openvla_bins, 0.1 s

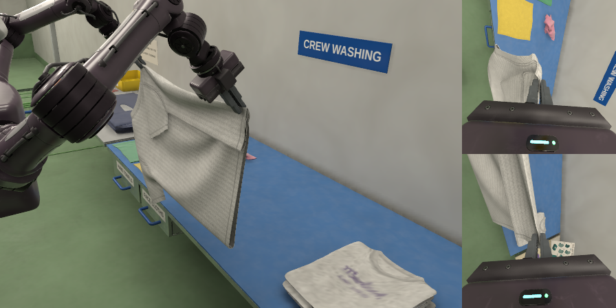R 17 -111 910, 50 60 62, 67 -72 17, 5. L -315 -316 1378, 49 60 63, 67 -72 17, 4. Base. Camera 1629, 2 -92 -39

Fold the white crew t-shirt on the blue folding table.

128 128 127 128 128 128 16 128 128 127 128 128 128 12 128 128 128
